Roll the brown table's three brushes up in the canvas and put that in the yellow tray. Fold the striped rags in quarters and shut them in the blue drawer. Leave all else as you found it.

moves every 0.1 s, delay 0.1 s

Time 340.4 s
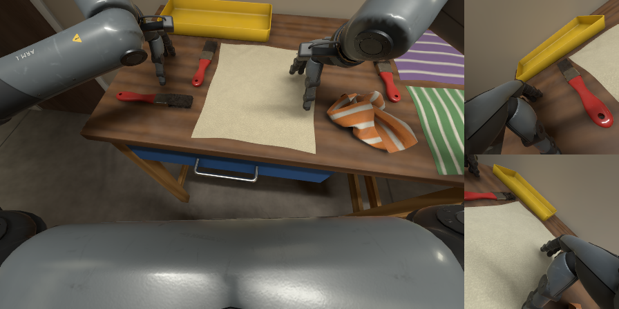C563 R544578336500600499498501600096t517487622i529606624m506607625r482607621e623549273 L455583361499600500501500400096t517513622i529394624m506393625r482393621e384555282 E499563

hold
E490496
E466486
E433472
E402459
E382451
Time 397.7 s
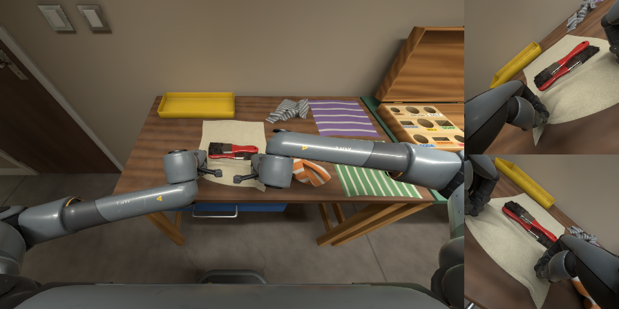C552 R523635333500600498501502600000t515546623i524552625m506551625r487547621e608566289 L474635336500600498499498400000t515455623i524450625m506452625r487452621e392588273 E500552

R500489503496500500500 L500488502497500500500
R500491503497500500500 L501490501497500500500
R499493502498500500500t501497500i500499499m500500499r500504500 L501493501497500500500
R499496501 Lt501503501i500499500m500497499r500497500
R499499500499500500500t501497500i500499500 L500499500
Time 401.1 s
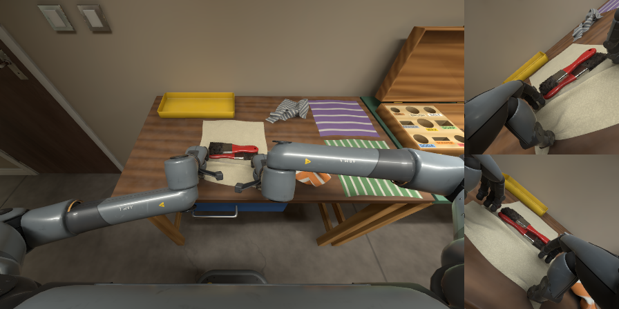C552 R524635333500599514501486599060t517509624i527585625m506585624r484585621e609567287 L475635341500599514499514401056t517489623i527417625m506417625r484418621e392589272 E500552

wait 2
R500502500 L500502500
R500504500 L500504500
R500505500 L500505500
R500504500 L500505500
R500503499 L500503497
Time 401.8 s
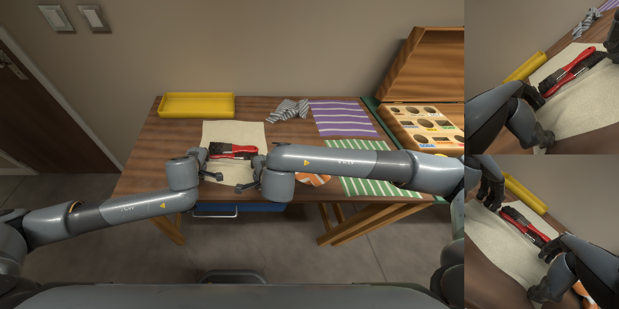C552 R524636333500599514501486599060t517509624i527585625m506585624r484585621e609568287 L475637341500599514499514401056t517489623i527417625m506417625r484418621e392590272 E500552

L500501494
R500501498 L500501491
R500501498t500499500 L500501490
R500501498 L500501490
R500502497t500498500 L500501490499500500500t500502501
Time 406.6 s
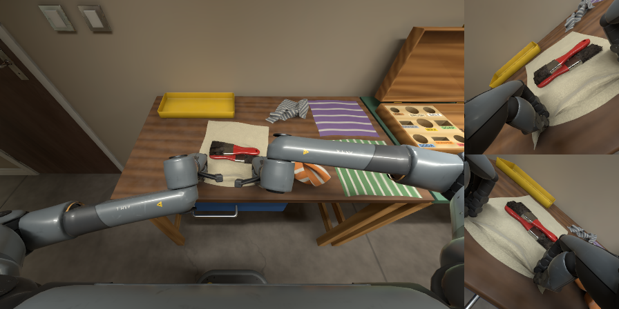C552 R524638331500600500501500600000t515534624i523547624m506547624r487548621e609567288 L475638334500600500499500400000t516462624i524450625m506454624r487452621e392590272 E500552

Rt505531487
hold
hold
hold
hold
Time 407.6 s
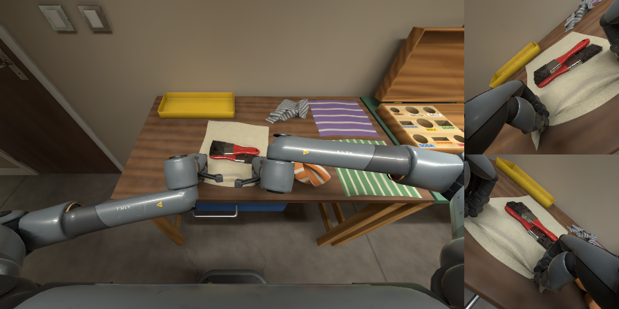C552 R524638331500600500501500600000t515535624i523547624m506548624r487548621e609567288 L475638334500600500499500400000t516462624i524449625m506454624r487452621e392589272 E500552

R500496503498500500500 L500496503498500500500i498520491
R499492502498500500500 L500492502498500500500
R500490501498500500500 L501490501498500500500t505470486
R500491501498500500500 L501490500498500500500
R500492502498500500500 L501491501498500500500
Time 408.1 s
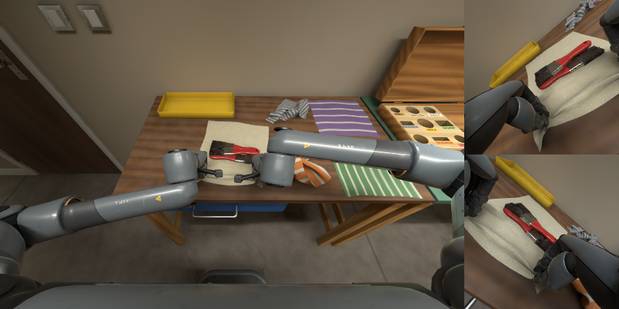C552 R524634331500600496501504600000t515535624i523547624m506548624r487548621e609565289 L475635335500600496499496400000t516461624i524450625m506454624r487452621e392588274 E500552

R500492502498500500500 L500492502498500500500
R500493502498500500500 L500493502498500500500
R500495501 L500495501
hold
hold
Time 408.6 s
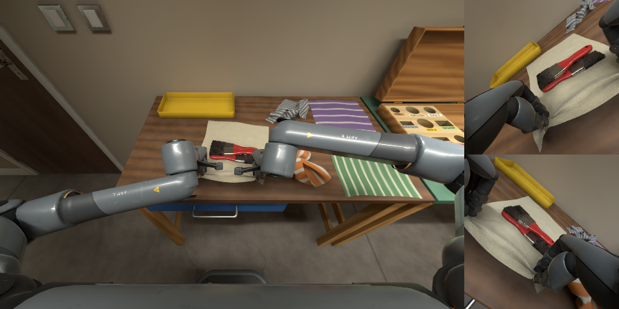C552 R524631332500600493501507600000t515535624i523547624m506548625r487548621e609563289 L475631335500600494499494400000t516461624i524450625m506454624r487452621e392587275 E500552

hold
R500496503498500500500 L500495503498500500500
R500491507495500500500 L500490507495500500500
R500487512493500500500 L500487512493500500500
R500485515492500500500 L500485516492500500500
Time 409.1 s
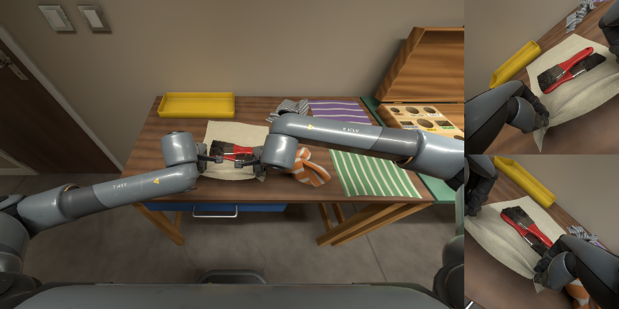C552 R524627335500599487501513599000t515535624i523547624m506548625r487548621e608561291 L475627338500599487499487401000t516461624i524450625m506454624r487452621e394585279 E500552

R500487517492500500500 L500486518492500500500
R500489518492500500500 L500489519492500500500e509490519
R500492520492500500500 L500492521492500500500
R500494521492500500500 L500493522491500500500
R500496522491500500500 L501494523491500500500
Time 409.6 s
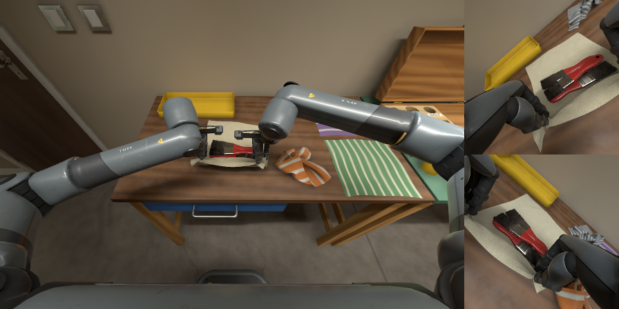C552 R524621345500596472501528596000t515535624i523547624m506548625r487548621e603560295 L475622348500596471499471404000t516461624i524450625m506454624r487452621e399581289 E500552

R500496523492500500500 L501496523492500500500
R500499522492500500500m500491495 L500499523492500500500
R500502521492500500500 L500501522492501500500
R500506521492500500500 L501504521492501500500
R500508520492500500500 L500507521492500500500
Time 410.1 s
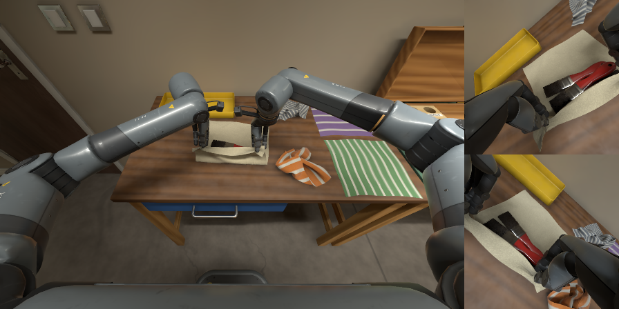C552 R524621356499590456501544590000t515535624i524547624m506548625r487548621e595561302 L475621360500590456498456410000t516461624i524450625m506454624r487452621e409578298 E500552

R500508516494500500500 L500508516494500500500
R500506511496500500500 L500506510496500500500
R500503504 L500503505
hold
R500500499
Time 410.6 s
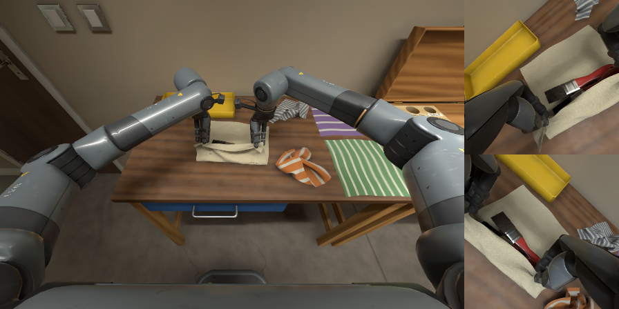C552 R524624361499587450501550587000t515535624i524548624m506548625r487548621e589563304 L475624365500587450499450413000t516461624i524450625m506454624r487452621e414577301 E500552

hold
hold
hold
R500500502499500500500 L500500502
R500500505 L500500505499500500500
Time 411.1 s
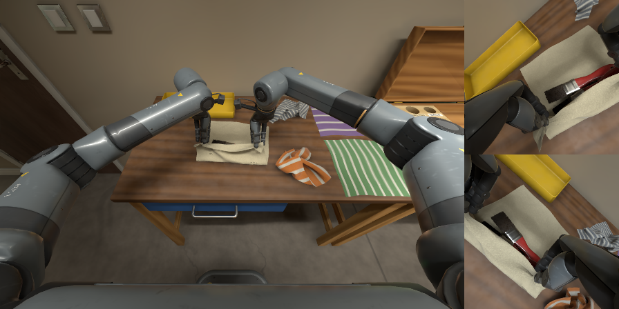C552 R524624362499587450501550587000t515535624i524548624m506548625r487548621e589563304 L475624366500587450499450413000t516461624i524450625m506454624r487452621e414577301 E500552

R500500508498500500500 L501500509498500500500
R501500510498500500500 L501500511498500500500
R501500510498500500500 L500500511498500500500
R500500509498500500500 L500500511498500500500
R500500509498500500500 L500499510498500500500
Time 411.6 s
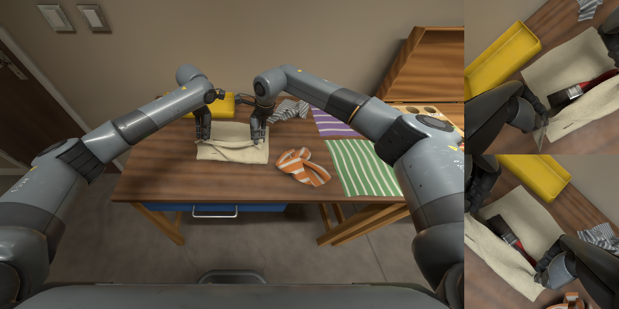C552 R524624366499585447501553585000t515535624i524548624m506548625r487548621e585563307 L475624371500585447499447415000t516461624i524450625m506454624r487452621e419576305 E500552

R500501509498500500500 L501500510498500500500
R501502509 L500502510
R501504508499500499500 L501504510499500501500
R501505508499500499500 L501505510499500501500
R500506507499500500500 L501506509499500500500
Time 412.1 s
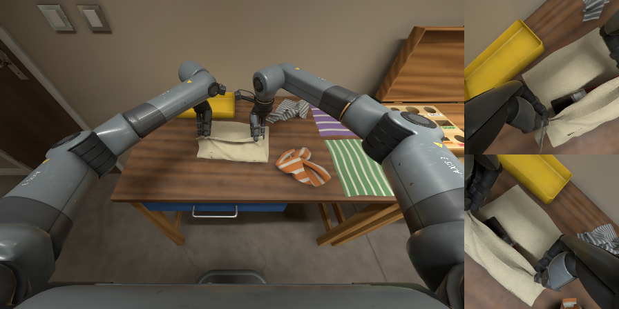C552 R524625371500583444501556583000t515535624i524548624m506548625r487548621e579563309 L476625377499583444499444417000t516461624i524450625m506454624r487452621e426574308 E500552

R500505506499500500500 L500506507
R500504504499500500500 L500503505499500500500
hold
L500501500
hold
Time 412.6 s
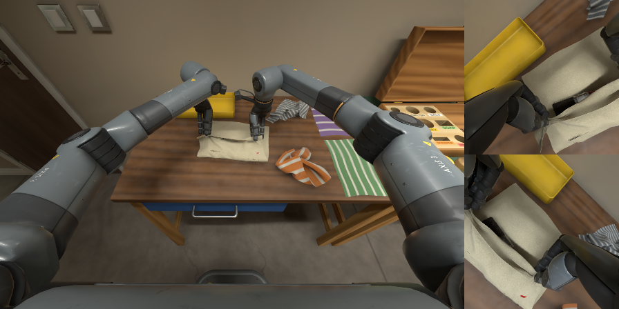C552 R524627373499582443501557582000t515535624i524548624m506548625r487548621e577564309 L476627379499582443499443418000t516461624i524450625m506454624r487452621e429573309 E500552

R500500500 L500500500
hold
hold
R500502501498500500500 L500502501498500500500
R500504501497500500500 L500504502497500500500
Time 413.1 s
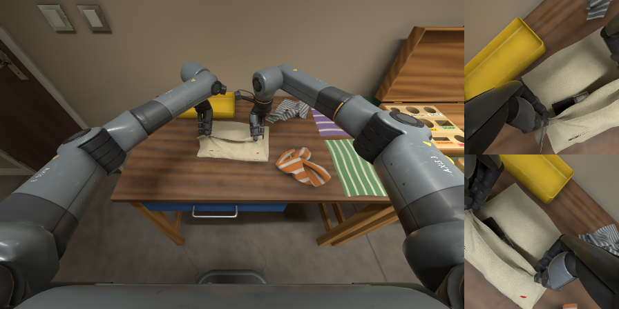C552 R525628373499581442501558581000t515535624i524548624m506548625r487548621e576564310 L476627380499581442499442419000t516461624i524450625m506454624r487452621e430573309 E500552

R500505502496500500500 L500505503496500500500
R500505502496500500500 L500505504496500500500
R499504501496500500500 L501505503497500500500
R500504501497500500500 L500504502497500500500
R500502501498500500500
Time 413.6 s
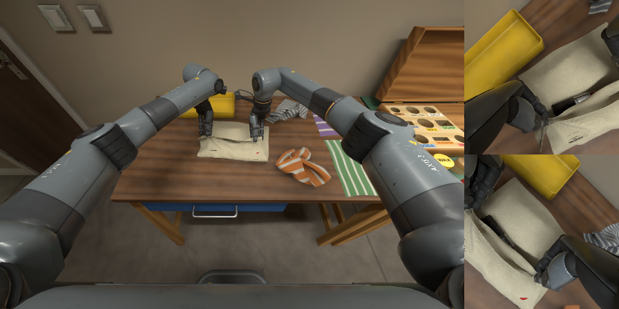C552 R524630374499577436501564577000t515535624i524548624m506548625r487548621e570565311 L476630381499577436499436423000t516461624i524450625m506454624r487452621e437571311 E500552

hold
L500500500
hold
hold
R500499500t505529487 L500498500t505471486i498519491
R500498500t504519492i499493497m500499498r499506501 L500497500t504481492i499508497m500499498r499494501
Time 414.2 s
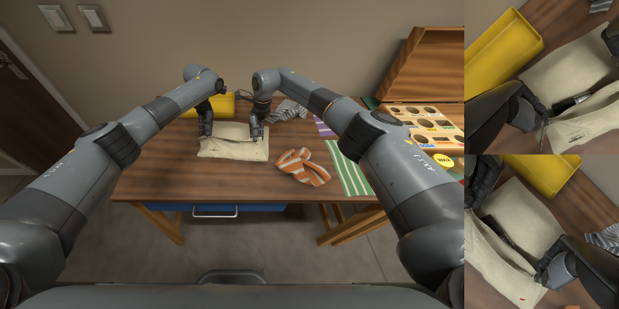C552 R524630374499577436501564577000t515535624i524548624m506548625r487548621e569565311 L476630381499577436499436423000t516461624i524450625m506454624r487452621e438571311 E500552

R500498500t502500498i501512502m500514501r499515501 Lt502502498i501492500m500487501r499487501
Rt502487500i502521501m500518500r498523500 Lt502517501i502483500m500479501r498478500
Rt502482501i502521500m500522501r498517499 Lt501521502i502481500m500479501r498483500
Rt500485501m500512499 Lt500517501i501486500m500486500r499492499
Rt500494501i501507500m500507500r500504499 Li501492500m500493500r500495500
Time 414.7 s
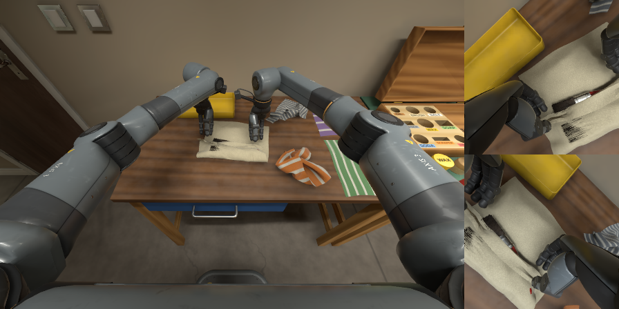C552 R524630374499577436501564577032t517522623i526570625m506571625r485570621e569565311 L476629381499577436499436423028t517476624i525431625m506430625r485431621e437571311 E500552

Rt500499500i500503500m500502500 Lm500497500
Rr500502500 Li500498500r500497500
hold
hold
hold
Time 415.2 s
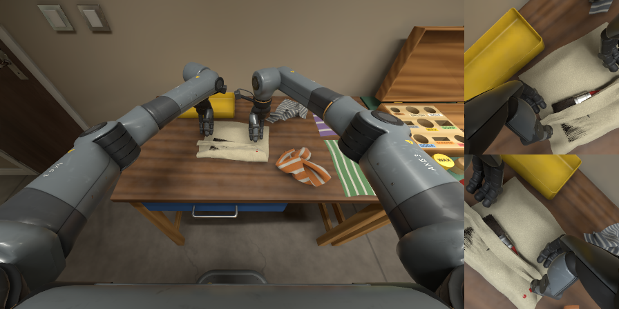C552 R524630374499577436501564577035t517521623i526573625m506573625r485573621e569565311 L476629381499577436499436423035t517479623i526428625m506427625r485427621e437571311 E500552

R499493500504500500500t500497500i500503500m500503500r500503500 L496492500503501500500
R497487499508501500500t500491500i501509500m500509500r499509500 L492484501507503500500
R496482498512502500500t500486500i501513500m500513500r499513500 L486479500510505499500
R494481497514503500500t500483500i502516500m500516500r499515500 L483479499512507499500e463498490
R494487498512502500500t500482500i502516500m500517500r499515500 L481487499512509497500
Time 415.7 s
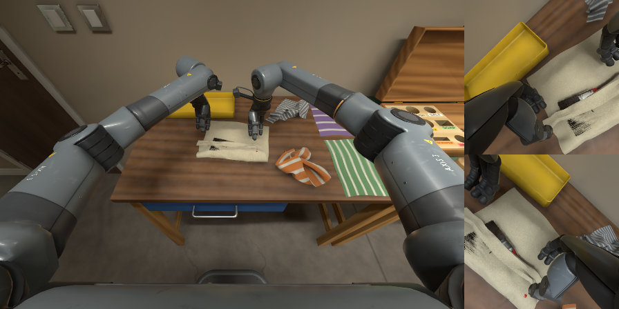C552 R523623374498586449504551586062t517508624i527586625m506586625r484586621e579562309 L471622382495585448493448415035t517479623i526428625m506427625r485427621e424571308 E500552

R493495498509501500500t500485500i502517499m500518500r498517500 L481495498510511496500
R492500498507501500500t500486498i501514498m500515499r499513500 L479499497509512496500
R492500498506501500500t500491498r499508500 L478500497509512495500
R492500496506501500500r499505500 L477500495508512495500
R492499495506501499500 L476499493508512495500
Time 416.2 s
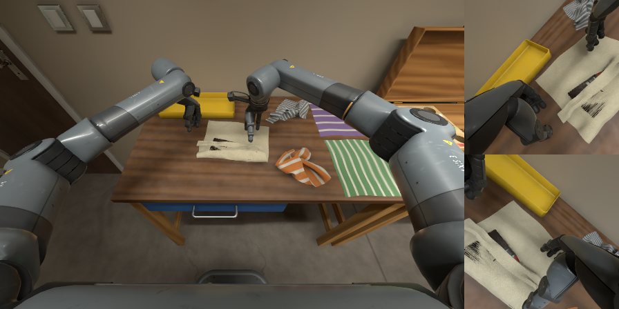C552 R519623373497593462506538592096t517488622i529605623m506606624r482605621e583561308 L459621380493594466469465411035t517479623i526428625m506427625r485427621e408574299 E500552

R491499495506501499500r500502500 L476499493509512495500
R491500495506501500500 L476500493509512495500
R491500495506501500500 L476500493509512495500
R491500494506501500500 L477500492508511495500
R491500494506501500500 L479500492508511495500
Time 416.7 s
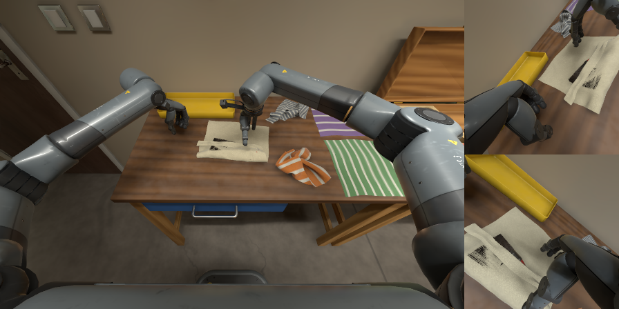C552 R514623371498596473508527596096t517488622i529606623m506607624r482607621e584560307 L446621377496599483447484417035t517479623i526428625m506427625r485427621e394575286 E500552

R491500494506501499500 L480500492509512496500
R491500494506501499500e500503500 L481500493509512496500e484496480
R492500495506501500500 L482500493508512495500
R493501495506501500500 L485500494508512495500
R493501495506501500500 L487500494508512495500
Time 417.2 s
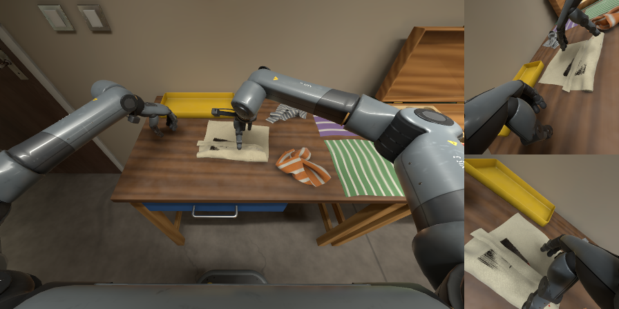C552 R509623368498599485510515598096t517488622i529606623m506607624r482607621e585560307 L437621374503600500429502430035t517479623i526428625m506427625r485427621e386574275 E500552

R493501496506501500500 L489501495507512494500
R494501496505501499500 L491502496506513493500
R495502497504501499500 L492503497504513493500
R495503497504500499500 L493504497503513492500
R495504498504500500500 L493506497503513492500
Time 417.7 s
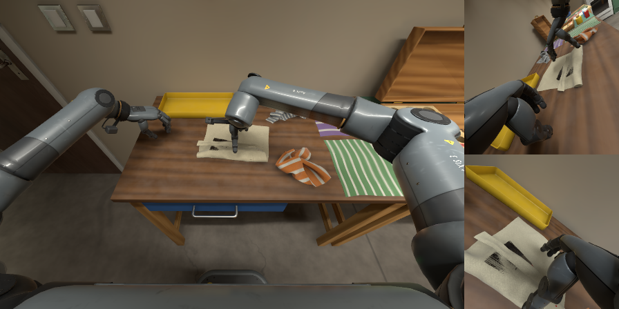C552 R506624367500600494512506599096t517488622i529606623m506607624r482607621e584561308 L432622372518598508416519450035t517479623i526428625m506427625r485427621e385577272 E500552

R495504497503501500500 L494508497504513492500
R496505497503501499500 L494508497504513492500
R496505498503500499500 L495509498504513492500
R496506498503500500500 L496509499504513492500
R497506498504501500500 L497509498503513493500
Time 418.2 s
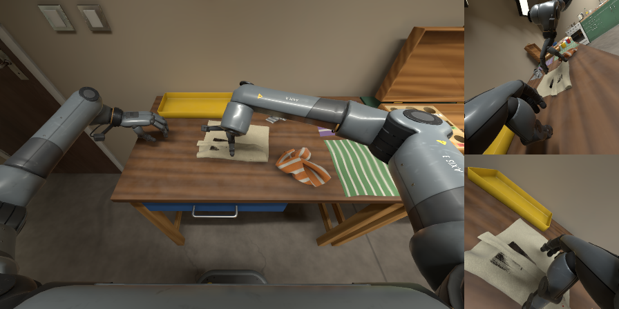C552 R503627366500600501513499599096t517488622i529606623m506607624r482607621e582562308 L430627371536593509410537476035t517479623i526428625m506427625r485427621e391583276 E500552

R498505498 L499507499503510494500
R499503499502500500500 L500505499502507496500
hold
L500501500500501500500
R500500499 L500500500
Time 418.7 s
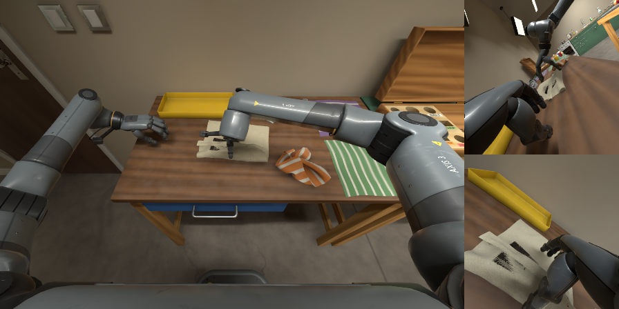C552 R503628366500600504513496599096t517488622i529606623m506607624r482607621e581563308 L429629371542591507411542485035t517479623i526428625m506427625r485427621e395584281 E500552

hold
hold
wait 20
R500503499
R500506497
R500509496
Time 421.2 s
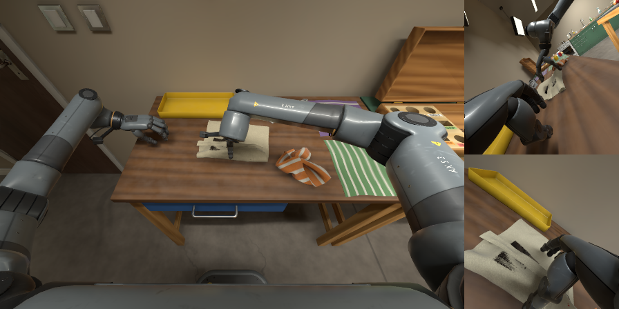C552 R503630365500600504513496599096t517488622i529606623m506607624r482607621e581563308 L429629371541591507410542485035t517479623i526428625m506427625r485427621e395584281 E500552

R500511496
R500511498
R500509500
R500509500
R500509500
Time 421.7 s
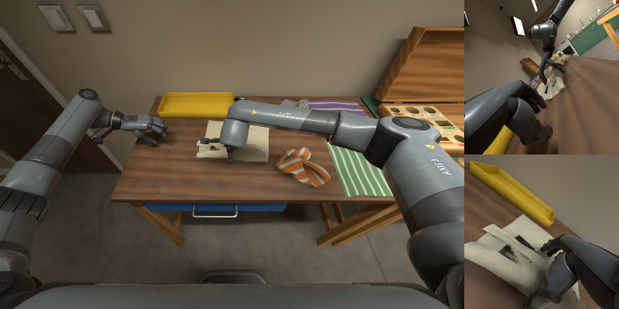C552 R503635364500600504514496599096t517488622i529606623m506607624r482607621e581566308 L429629371541591507410542485035t517479623i526428625m506427625r485427621e395584281 E500552

R500506500
R500503499
R500502499
hold
hold
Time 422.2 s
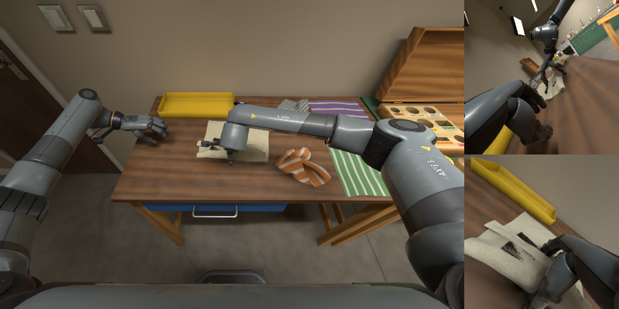C552 R503638364500600504513496599096t517488622i529606623m506607624r482607621e580566308 L429629371541591507410542485035t517479623i526428625m506427625r485427621e395584281 E500552

hold
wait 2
Rt500502501i500499501m500498501
Rt500511502i499490502m500494501r500495500
Ri499491501m500494500
Ri500498501r500496500
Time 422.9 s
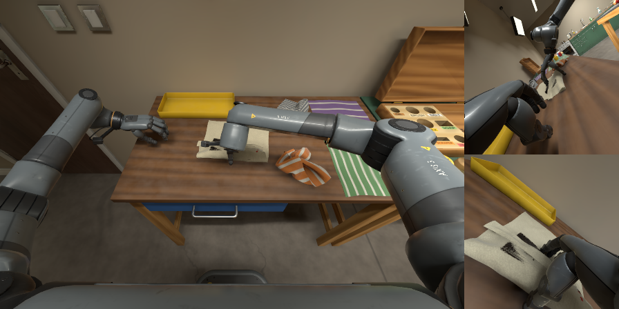C552 R503637364500600504513496599088t517496624i528598625m506602625r482603621e580566308 L429629371541591507410542485035t517479623i526428625m506427625r485427621e395584281 E500552

Rt500504500m500495500r500496500
Rt500504500m500495500r500496500
Rt500504500m500495500r500496500
Rt500505500i500501500m500495500r500496500
Rt500505500m500499500r500496500
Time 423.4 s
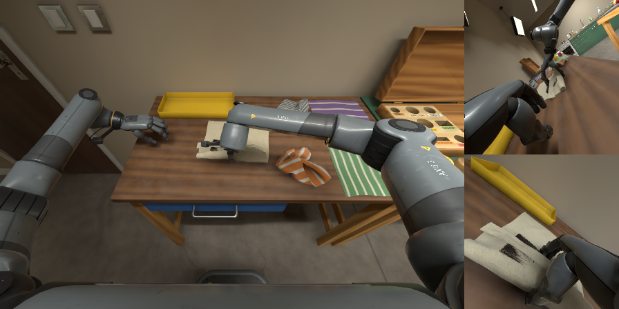C552 R503637364500600504513496599081t517501624i529602625m506595624r483597621e580566308 L429629371541591507410542485035t517479623i526428625m506427625r485427621e395584281 E500552

Rt500505500m500501500r500496500
Rt500505500r500495500
Rt500505500r500495500
Rt500505500r500495500
Rt500505500r500495500
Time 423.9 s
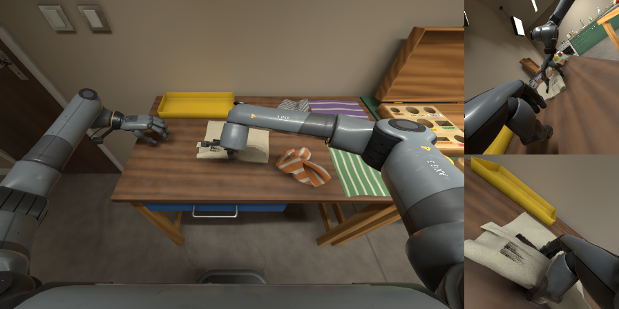C552 R503637364500600504513496599076t517507624i529601625m506596624r484590621e580566308 L429629371541591507410542485035t517479623i526428625m506427625r485427621e395584281 E500552

Rr500495500
Rt500504500r500495500
Rt500504500r500495500
Rt500504500r500501500
hold
